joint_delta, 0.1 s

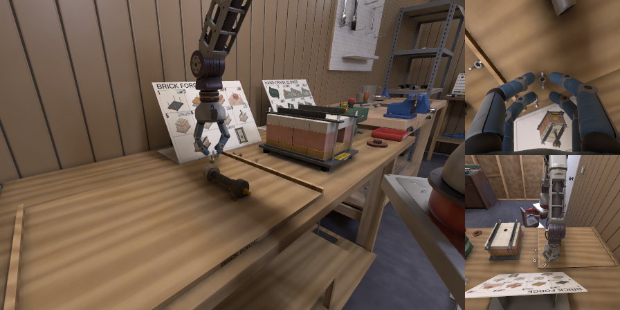R joints 32 47 93 0 40 -65, 776 -323 882, -1 0 -100, 84 55 -1, 22, tips 19 -19 147, 18 19 147, -18 19 147, -18 -19 146. Torso joints 457. Base. Camera 501 288 1096, 30 -89 -34, -95 -32 -1

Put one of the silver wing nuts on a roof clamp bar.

R502507501506490488494t500505500i500496500m500496500r500502500 B500500500
